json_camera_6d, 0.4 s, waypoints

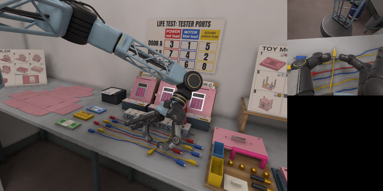R 37 178 592, -52 83 -20, -77 -36 52, 20, tips 0 -23 158, 30 125 157, 0 20 160, -30 124 157. Base. Camera 402, 5 -94 -34
{"arm": {"position": [0.037, 0.178, 0.592], "rotation": [-0.361, -0.424, -0.831, -0.774, -0.360, 0.520], "gripper": 0.020, "thumb": [0.000, -0.023, 0.158], "index": [0.030, 0.125, 0.157], "middle": [0.000, 0.020, 0.160], "ring": [-0.030, 0.124, 0.157]}, "base": [0.000, 0.000, 0.000]}

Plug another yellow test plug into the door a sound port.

{"arm": {"position": [0.026, 0.204, 0.593], "rotation": [-0.383, -0.418, -0.824, -0.758, -0.367, 0.539], "gripper": 0.020, "thumb": [0.000, -0.024, 0.158], "index": [0.030, 0.125, 0.157], "middle": [0.000, 0.020, 0.160], "ring": [-0.030, 0.124, 0.158]}, "base": [0.000, 0.000, 0.000]}
